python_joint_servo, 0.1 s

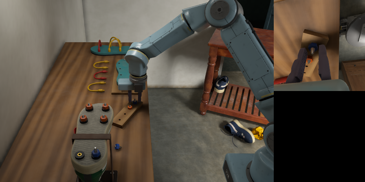R joints 62 46 36 95 -50 58 -120, 484 -343 38, 0 0 -100, -100 -4 0, 26. Torso joints 423. Camera 491 570 681, 0 -83 -55, -100 0 1
arm.servo_j([1.088, 0.803, 0.636, 1.666, -0.865, 1.019, -2.091])
arm.gripper.move(0.026)
torso.move(0.423)

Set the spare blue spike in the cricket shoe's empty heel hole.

arm.servo_j([1.085, 0.814, 0.631, 1.670, -0.870, 1.004, -2.084])
